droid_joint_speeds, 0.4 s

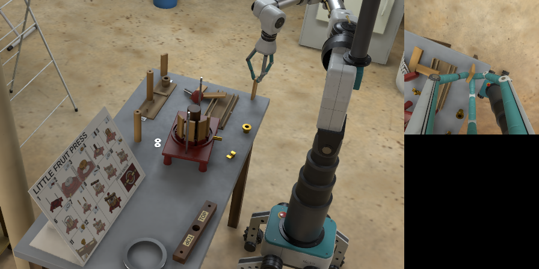R joints 98 81 -96 135 -94 87 65, 329 -278 105, 7 -1 -100, -98 19 -8, 7, tips 0 -14 199, 6 5 198, -5 5 199. Torso joints 336. Base. Camera 119 1560 1378, 17 -73 -66, -96 -28 7

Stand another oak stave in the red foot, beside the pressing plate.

[0.10, -0.10, 0.11, 0.01, 0.17, 0.13, 0.08, 1.00, 0.000, 0.003, -0.002, -0.006, -0.003, -0.003, 0.007, -0.003, -0.003, 0.000, 0.000, 0.000, 0.000]
